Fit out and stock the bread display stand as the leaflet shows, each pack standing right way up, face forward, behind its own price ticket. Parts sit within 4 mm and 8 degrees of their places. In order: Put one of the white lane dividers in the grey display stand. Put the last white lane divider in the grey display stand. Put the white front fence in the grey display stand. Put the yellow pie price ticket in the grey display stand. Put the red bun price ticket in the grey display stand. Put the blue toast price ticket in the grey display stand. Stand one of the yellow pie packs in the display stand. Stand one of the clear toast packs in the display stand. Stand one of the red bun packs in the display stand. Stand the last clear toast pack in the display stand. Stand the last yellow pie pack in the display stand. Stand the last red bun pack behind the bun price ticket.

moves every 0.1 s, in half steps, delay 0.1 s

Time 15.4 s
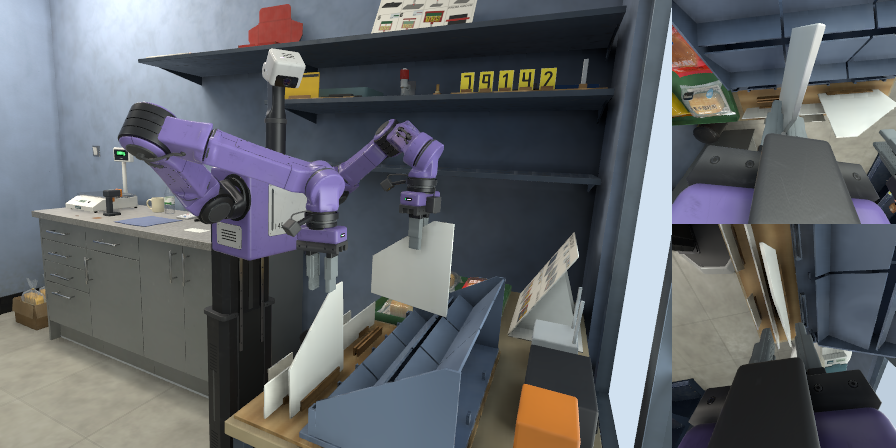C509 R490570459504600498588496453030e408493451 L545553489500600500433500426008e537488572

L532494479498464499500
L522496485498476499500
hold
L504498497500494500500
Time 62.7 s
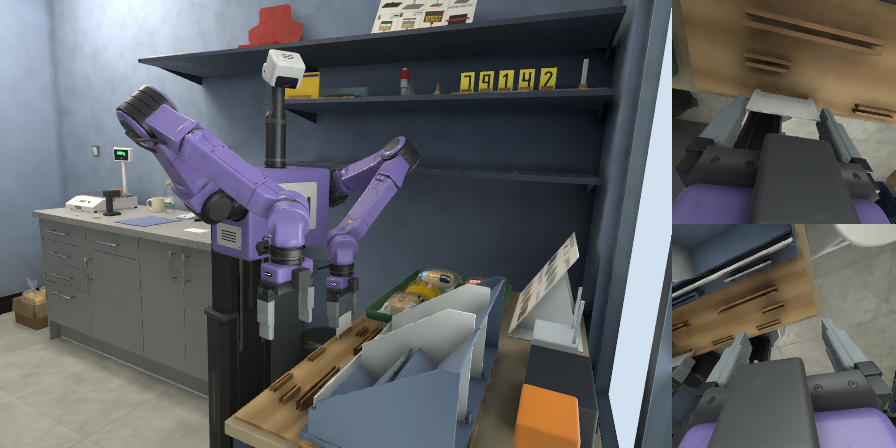C509 R474584440500600500438500421094e405485458 L503616528505600497453500412094e543500569

hold
L500500500500500500486
hold
hold
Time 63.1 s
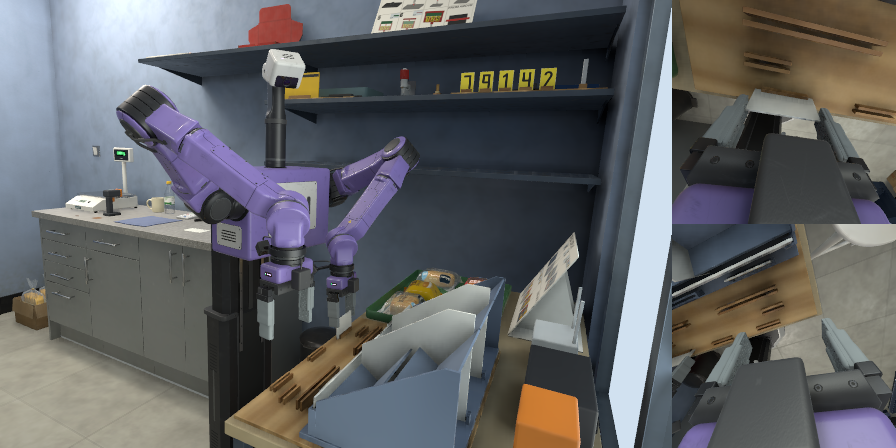C509 R474584440500600500438500421094e405485458 L503616528505600497453499412089e543500569

hold
L500494500
L497476501
L497456501e501474523
L500440504e501466535
L506432510e507464550
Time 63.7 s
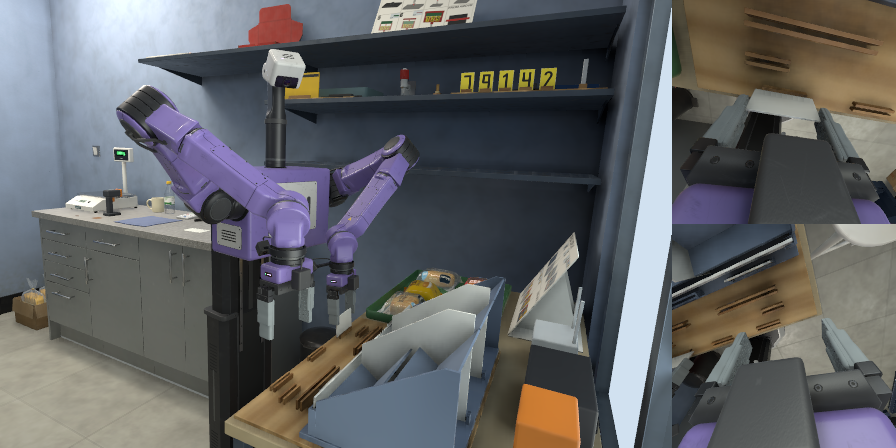C509 R474584440500600500438500421094e405485458 L503613528505600497453499412089e543498570

L521424521502500501500e516462571
L534418533503500504500e523464595
L553412545504500505500e530468619
L562408553505500507500e529476637
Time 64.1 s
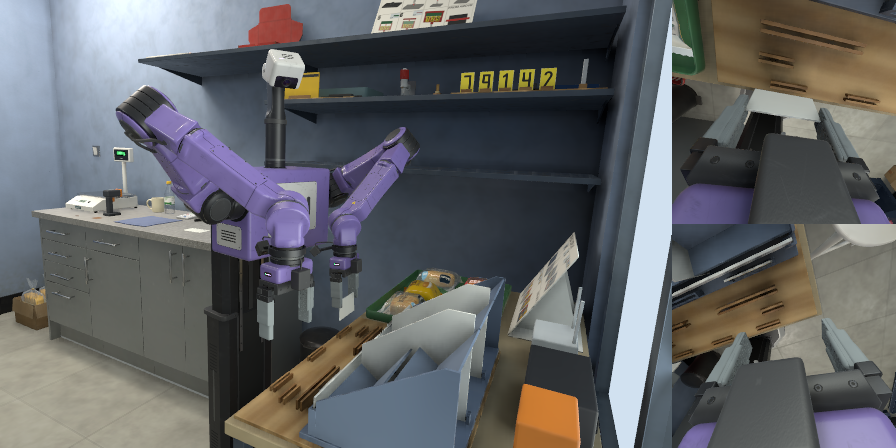C509 R474584440500600500438500421094e404485458 L506601531505600497453499412089e546492581

L568408558505500507500e524484646
L565414557505500507500e515494638
L553428548e506500613
L540446536504500505500
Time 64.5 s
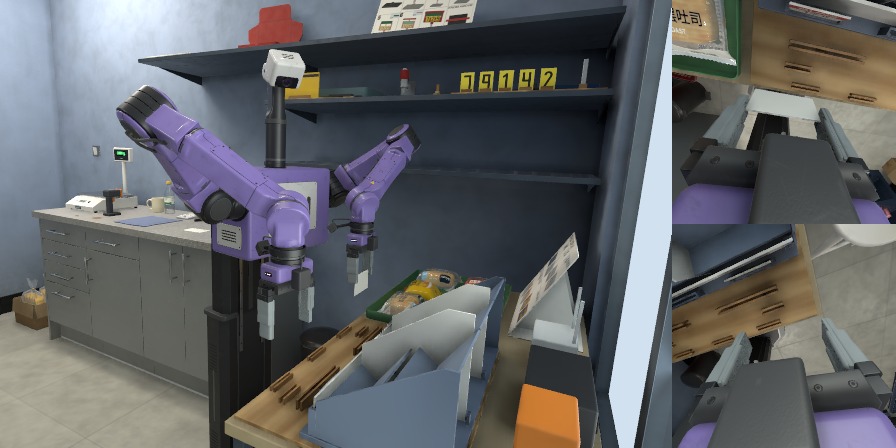C509 R474584440500600500438500421094e405485458 L516586540501600498453499412089e550489604

L523468520
hold
L505496503
hold
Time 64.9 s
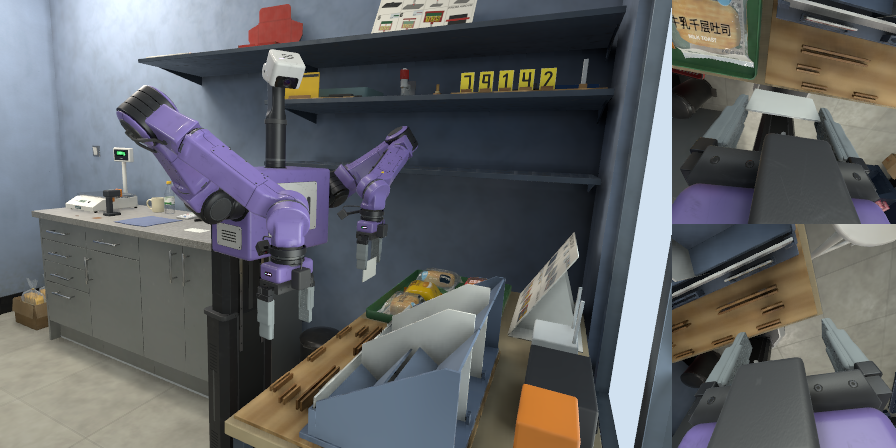C509 R474584440500600500438500421094e404485458 L521579544499600500453499412089e550489615

hold
L509500505500510500500
L516500509500520500500
L526502515500534500500
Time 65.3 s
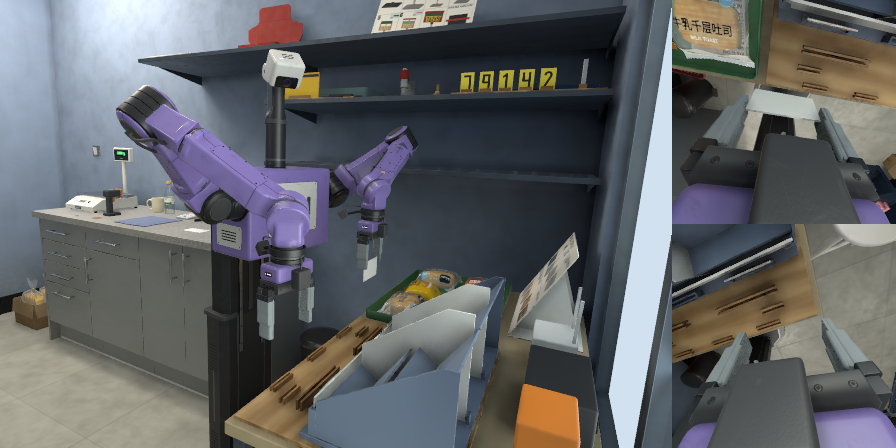C509 R474584440500600500438500421094e405485458 L522579544499600500452500412089e550489615

L531502517500542500500
L537504520500548500500e517536539
L538504521500550500500e516540541
L538504521500550500500e513540542
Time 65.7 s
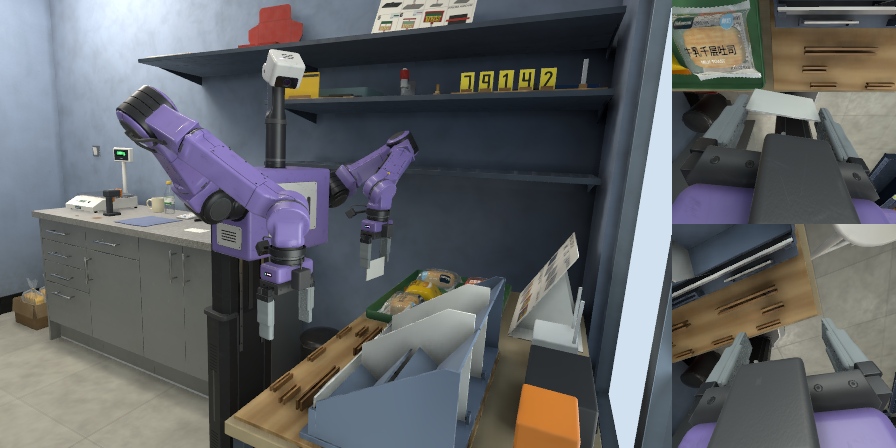C509 R474584440500600500438500421094e405485458 L527580547499600500435499424089e553494620

L537502520500550500500e510536540
L537502520498552499500e505534540
L537502520499552497500e506534538
L538504521501552498500
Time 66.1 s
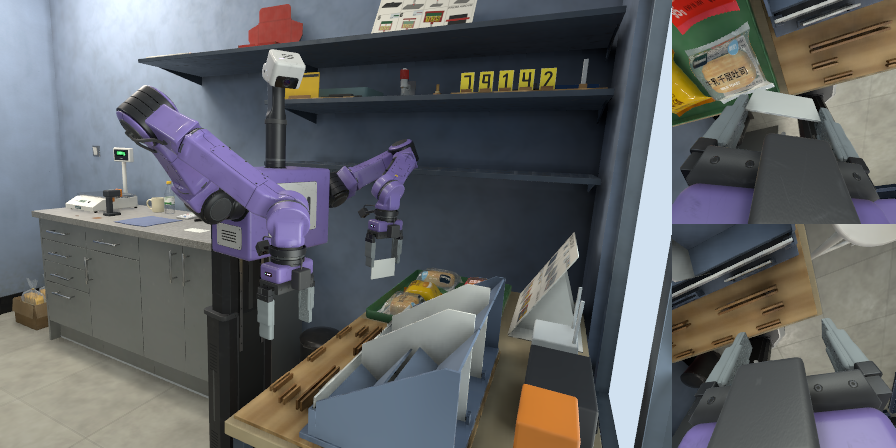C509 R474584440500600500438500421094e404485458 L533580550499600500416499446089e555500627

L538502521500550500500
L538504521500550500500
L537504520500550500500
L535504519501550498500
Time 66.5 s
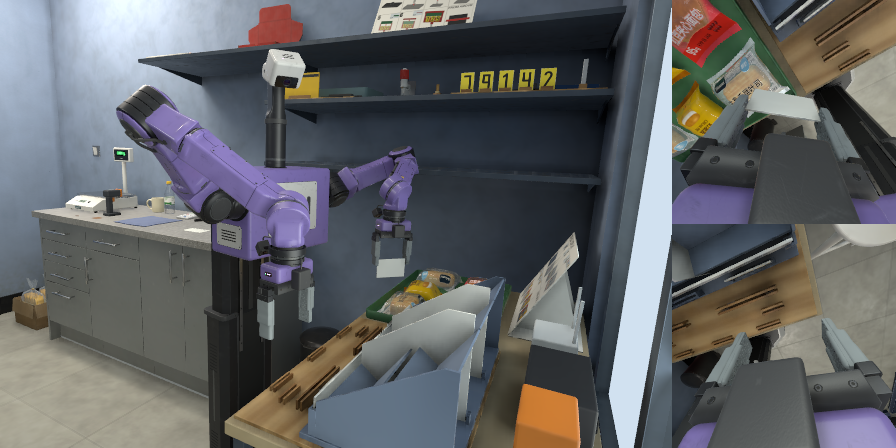C509 R474584440500600500438500421094e405485458 L539581553499600500404499473089e555506633

L536504518501550498500
L537504516501550498500
L535506515501550498500e499530522
L535506515501550498500
